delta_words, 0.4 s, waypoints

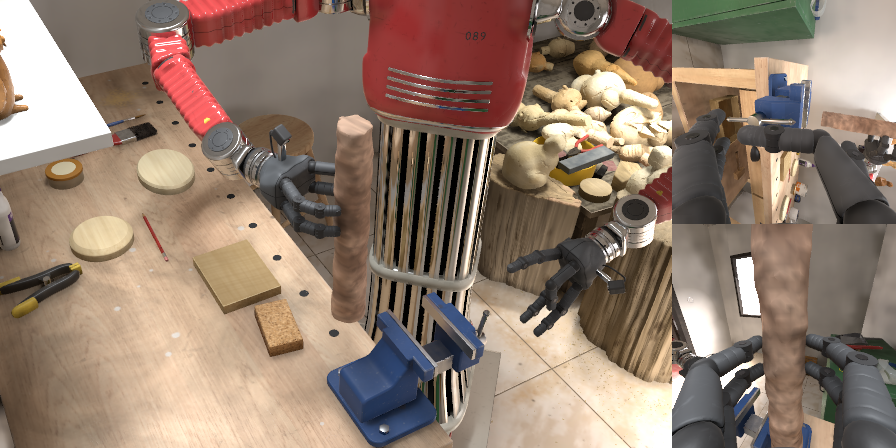R 24 686 893, 78 0 -63, -63 0 -78, 44, tips 18 -29 146, 18 31 147, -18 31 146, -18 -30 146. L 336 918 947, -81 38 -45, -33 -93 -18, 28, tips 18 -30 110, 18 -74 147, -18 -74 147, -18 79 145. Camera 1932, 1 62 78, 100 -1 0

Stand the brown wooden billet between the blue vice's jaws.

R right 141 near 1 ccw 8 close 15t500529489i500456480m500456480r500541482 L right 0 close 1t500500500r500500500
